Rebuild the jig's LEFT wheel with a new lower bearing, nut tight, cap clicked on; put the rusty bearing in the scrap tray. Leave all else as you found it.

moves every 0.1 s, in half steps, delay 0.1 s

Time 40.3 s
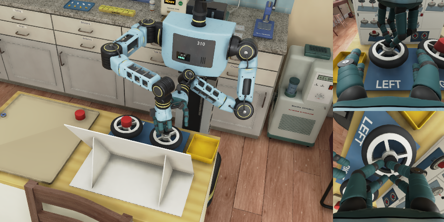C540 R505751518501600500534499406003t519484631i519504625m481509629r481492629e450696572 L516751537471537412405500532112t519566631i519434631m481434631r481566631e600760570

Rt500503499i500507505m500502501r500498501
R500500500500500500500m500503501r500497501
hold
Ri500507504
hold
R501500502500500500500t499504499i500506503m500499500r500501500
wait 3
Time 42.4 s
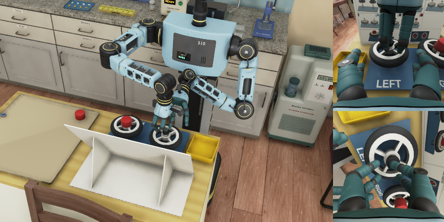C540 R507751523501600499440500420020t518475631i519510625m481525631r481475631e448696573 L516750538471537412405500532112t519566631i519434631m481434631r481566631e600760570

R514510503502656499500i500545505
R513512499502656499500i500548504
R510514496503656501500i500549503
R507514496503656501500i500549502
R504514495503656498500i500550501
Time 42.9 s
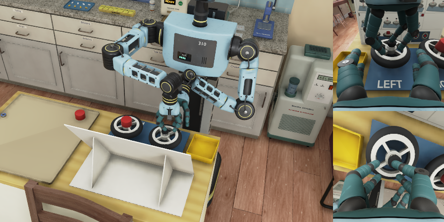C540 R512750524500600498401500510023t518475631i519514627m481525631r481475631e450697571 L517751537471537412405500532112t519566631i519434631m481434631r481566631e601760570

R504514495503656498500i500552501
R502514492503656498500i500552500
R500514488503656498500i500553499
R497514488502656499500i500554499e515504493
R495514492501656497500e508506497
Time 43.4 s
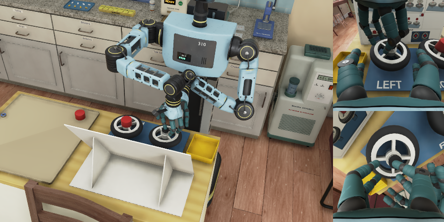C540 R514750520499600499458501591024t518475631i519515627m481525631r481475631e455697569 L516751537471537412405500532112t519566631i519434631m481434631r481566631e600760570

R494514494501656497500e505506497 Le502500499
R493514497500656496500
R493514497501656497500i500554499
R492514498499656498500
R490514499499656498500
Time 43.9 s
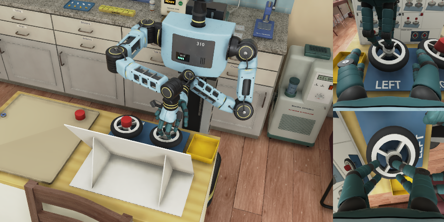C540 R512750516499600500558501582025t518475631i519516627m481525631r481475631e456696568 L515751537471537412405500532112t519566631i519434631m481434631r481566631e600760570

R489514502499656498500
R492514505499652498500
R495514508497634499500
R502514503497610499500
R508514497497572499500
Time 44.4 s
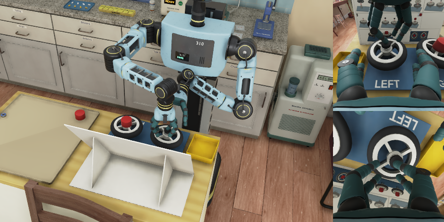C540 R506750516500600501600500494026t518475631i519517627m481525631r481475631e454697569 L515751538471537412405501532112t519566631i519434631m481434631r481566631e600760570

R512514493498542501500
hold
R514514496
hold
hold
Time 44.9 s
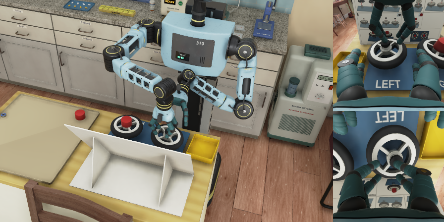C540 R506750516500600501593500464027t518475631i519518628m481525631r481475631e453698570 L515751538471537412405500532112t519566631i519434631m481434631r481566631e601760570

hold
hold
Rt500503500i500533504m500496500r500504500
Rt500510500i500510505m500495500r500505500
Rt500505500i500504504m500495500r500505500
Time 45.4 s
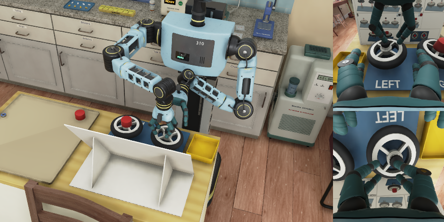C540 R506750516501600501593500464026t518475631i519518627m481525631r481476631e453698570 L515751538471537412405500532112t519566631i519434631m481434631r481566631e601760570

R512514497497498502500t500505500i500503504m500495500r500505500
R509512499497478502500t500503500i500504505m500495500r500505500
R509510499498448501500t500503499i500507504m500496499r500505499
R514510500499410503500t500513495i500495499m500481492r500519492
R520510502499380503500t500516493i500490496m500477489r500523489
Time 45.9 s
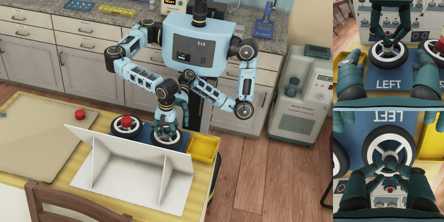C540 R508751515501600500596499473006t518483631i519506625m481517631r481483631e454698569 L516751537471537412405500532112t519566631i519434631m481434631r481566631e600760570

R525508506499362503500i500490497
R525508510498352501500t500513495i500492498m500490495r500510495
R521508515498348501500t499511496i500494499m500492497r500507497
R518508517498346501500t499510497i500496500m500494498r500506498
R514508522498346501500t499509497i500497501m500496499r500504499
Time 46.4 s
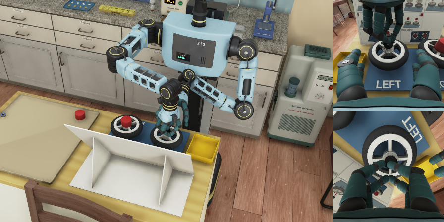C540 R512751516500600500582500558002t519486630i519504625m481506626r481494626e456697568 L516751537471537412405500532112t519566631i519434631m481434631r481566631e600760570

R510508524500346500500t499507498i500499502m500498500r500502500
R505508527500346500500t499505499i500502503m500501501r500499501
R501510528500346500500t499503499i500505503m500503501r500497501
R494510528500346500500t500502500i500507504m500505502r500496502
R490510525500346500500i500508504m500505501r500495501
